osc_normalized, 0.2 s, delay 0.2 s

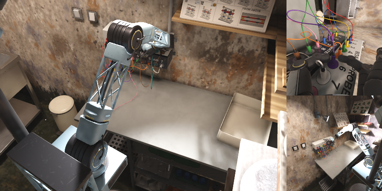R 824 254 351, 7 87 -49, -7 49 87, 20, tips 0 -23 158, 30 125 157, 0 21 160, -30 122 160. Base. Camera -249 -486 1239, 59 37 -72, 52 -85 -2

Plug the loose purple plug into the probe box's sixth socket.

[-0.026, -0.004, 0.001, 0.009, -0.041, -0.063, 0.74, 0.000, 0.000, 0.000, 0.000, 0.000, 0.000, 0.000, 0.000, 0.000, 0.000, 0.000, 0.000, 0.000, 0.000, 0.000]
